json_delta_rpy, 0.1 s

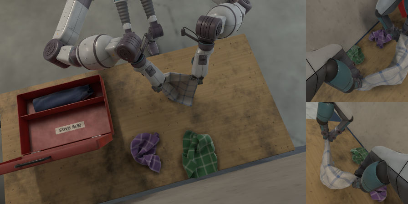R 783 -89 1025, -1 0 -100, 89 45 -1, 0, tips 21 52 153, 29 66 155, 5 60 155. L 806 98 1021, 1 0 -100, -93 37 -1, 0, tips 20 -47 154, 31 -62 155, 5 -60 154. Base. Camera 1165 -187 2020, -29 6 -96, 30 95 -4

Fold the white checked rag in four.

{"right": {"position": {"x": 12.4, "y": 0.7, "z": 11.6}, "rotation": {"roll": -0.3, "pitch": 0.4, "yaw": -3.3}}, "left": {"position": {"x": 9.2, "y": 2.3, "z": 13.3}, "rotation": {"roll": 0.0, "pitch": 0.1, "yaw": 2.5}}}
